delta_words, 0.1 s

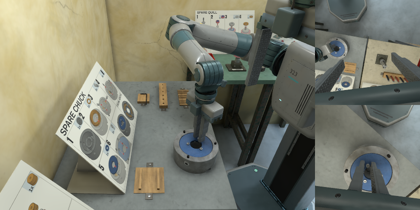R 151 568 577, 0 100 0, 52 0 -85, 17. L 222 234 340, 0 100 0, 32 0 -95, 128. Base. Camera 648, 0 59 80, 100 0 0

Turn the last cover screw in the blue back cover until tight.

R down 1 ccw 38 L right 0 B500500500
